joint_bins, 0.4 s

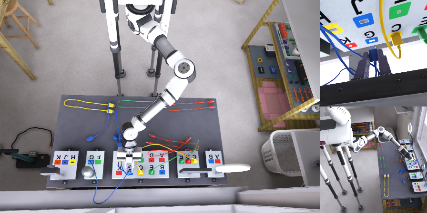R joints -36 96 112 93 -51 -48 -75, 917 -78 871, 66 -4 -75, 7 100 1, 19. Torso joints 669. Base. Camera 1049 -52 1980, -38 13 -92, 8 99 10

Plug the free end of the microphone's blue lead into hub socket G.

128 127 128 128 130 128 127 0 128 128 128 128
